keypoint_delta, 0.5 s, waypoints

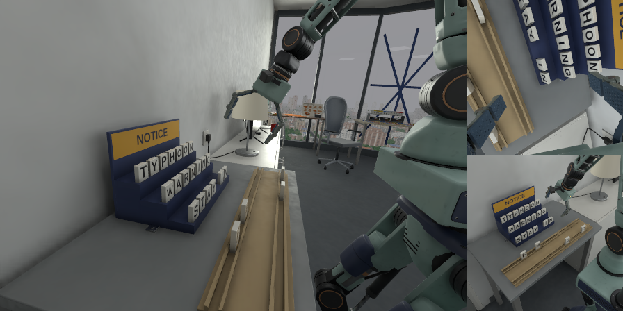R 45 106 660, -43 90 10, -87 -45 21, 138. Base. Camera 312, 2 28 96, 100 -6 0

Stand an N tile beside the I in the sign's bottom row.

R502500500497500499499496500 B500500500
